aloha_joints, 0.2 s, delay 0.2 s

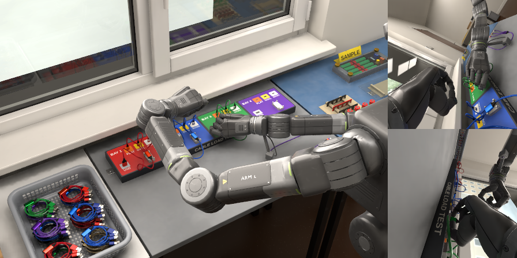R joints 47 1 -68 71 -20 -21 -5, 592 164 42, 91 8 -41, 0 98 19, 3, tips 15 35 107, 18 60 110, 6 45 63, -10 43 55, -22 42 50. L joints 53 43 -35 64 123 -71 -104, 592 244 146, 44 -49 -75, 12 86 -49, 0, tips 17 -40 105, 20 -51 107, 6 -44 68, -10 -42 60, -22 -40 55. Torso joints 243. Base. Camera -456 890 1160, 64 -39 -67, -52 -86 0
[0.932, 0.756, -0.617, 1.123, 2.146, -1.246, -1.822, 0.00, 0.017, -0.040, 0.105, 0.020, -0.051, 0.107, 0.006, -0.044, 0.068, -0.010, -0.042, 0.060, -0.022, -0.040, 0.055, 0.817, 0.025, -1.188, 1.233, -0.347, -0.367, -0.085, 0.03, 0.015, 0.035, 0.107, 0.018, 0.060, 0.110, 0.006, 0.045, 0.063, -0.010, 0.043, 0.055, -0.022, 0.042, 0.050, 0.243, 0.000, 0.000, 0.000]

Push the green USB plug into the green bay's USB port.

[0.934, 0.754, -0.618, 1.118, 2.146, -1.248, -1.823, 0.00, 0.017, -0.041, 0.105, 0.020, -0.050, 0.107, 0.006, -0.044, 0.068, -0.010, -0.042, 0.060, -0.022, -0.040, 0.055, 0.819, 0.023, -1.201, 1.217, -0.344, -0.369, -0.090, 0.00, 0.021, 0.063, 0.084, 0.025, 0.031, 0.085, 0.006, 0.045, 0.063, -0.011, 0.043, 0.055, -0.022, 0.042, 0.050, 0.243, 0.000, 0.000, 0.000]
